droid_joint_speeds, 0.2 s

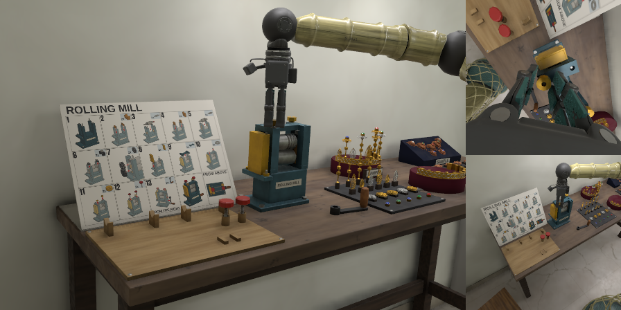R joints 119 61 70 96 105 95 -162, 741 -422 229, 0 0 -100, 28 -96 0, 32. Torso joints 543. Base. Camera 369 740 400, 37 -90 -22, -92 -39 4

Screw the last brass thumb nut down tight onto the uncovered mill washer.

[0.00, 0.00, 0.00, 0.00, 0.00, 0.00, 0.00, 1.00, 0.000, 0.000, 0.000, 0.00]
